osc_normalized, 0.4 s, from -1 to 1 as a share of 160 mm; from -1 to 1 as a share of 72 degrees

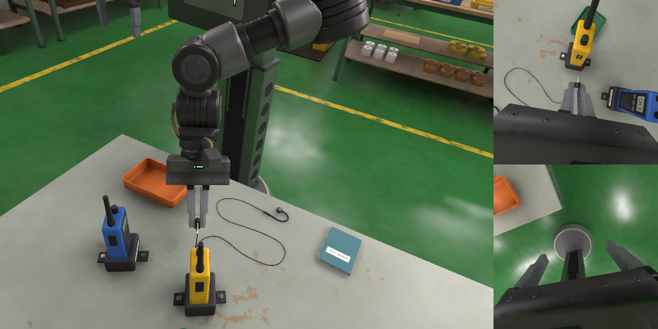R 366 -125 282, 0 0 -100, 0 -100 0, 110. L 644 360 113, 39 31 -87, 62 -78 0, 8. Camera 965 610 599, -68 -35 -64, -53 84 11

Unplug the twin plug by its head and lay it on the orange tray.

[0.002, 0.000, 0.000, 0.000, 0.000, 0.000, -1.00, -0.239, -0.376, 0.586, -0.011, 0.015, 0.033, 1.00]
